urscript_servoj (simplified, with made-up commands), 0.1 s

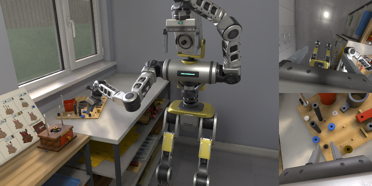R joints 68 1 94 118 125 73 -30, 201 -605 45, 0 -46 -89, -100 0 0, 33. L joints 147 -3 -116 43 -32 115 -134, 404 13 485, 0 0 -100, 0 -100 0, 110. Torso joints 359. Base. Camera 1306 192 624, -88 -35 -33, -36 93 -3
right: servoj([1.1828, 0.0248, 1.6401, 2.0658, 2.1778, 1.2810, -0.5257])
right: rq_move(179)
left: servoj([2.5625, -0.0533, -2.0198, 0.7467, -0.5504, 2.0080, -2.3399])
left: rq_move(0)
set_torso([0.359])
set_base([0.000, 0.000, 0.0000])

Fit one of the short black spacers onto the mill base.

right: servoj([1.1614, 0.0183, 1.6678, 2.0540, 2.2129, 1.2625, -0.5281])
